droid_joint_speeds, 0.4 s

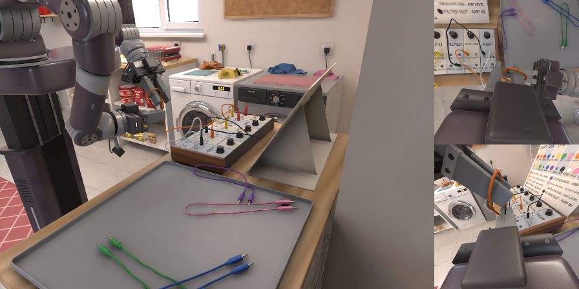R joints 21 65 40 106 -75 -92 -30, 354 -70 1022, 57 82 -10, 82 -57 -1, 2. L joints -43 21 35 123 10 -39 0, 361 -62 1068, 53 -36 -77, -55 -83 0, 25. Torso joints 877. Base. Camera 655 -825 1286, -16 89 -42, 99 16 -3

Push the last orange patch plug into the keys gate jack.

[0.00, 0.00, 0.00, 0.00, 0.00, 0.00, 0.00, 1.00, 0.00, 0.04, 0.01, -0.04, 0.00, -0.02, 0.00, 1.00, 0.000, 0.000, 0.000, 0.000]
